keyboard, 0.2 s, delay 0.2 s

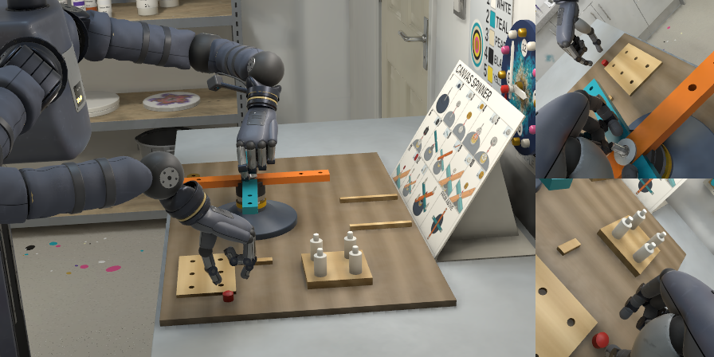R -89 659 1310, 0 100 0, 94 0 33, 19, tips 15 23 124, 15 70 125, 6 44 75, -10 40 67, -22 39 59. L -62 615 1629, -3 100 -3, 18 4 98, 21, tips 17 -21 106, 17 -71 108, 6 -44 68, -10 -42 60, -22 -41 54. Base. Camera 1569, -2 35 94, 100 4 0

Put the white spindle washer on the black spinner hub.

L> d1 r11
